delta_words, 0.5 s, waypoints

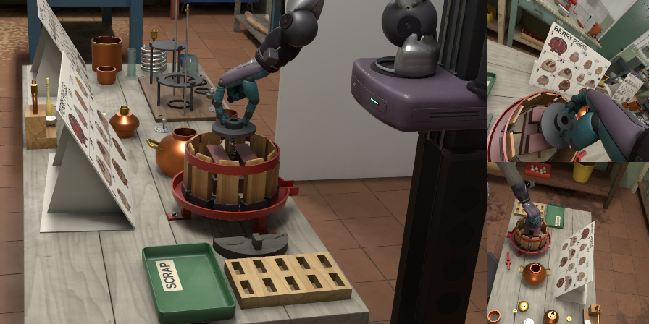R 15 579 1594, -1 100 1, -96 -1 27, 25, tips 12 26 123, 24 68 126, 5 65 124, -10 43 56, -22 42 51. Base. Camera 799, 2 39 92, 100 -6 0

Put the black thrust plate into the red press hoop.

R down 38 tipright 1 close 15t508541481i496473489m500482492r500499501l500500500 B500500500
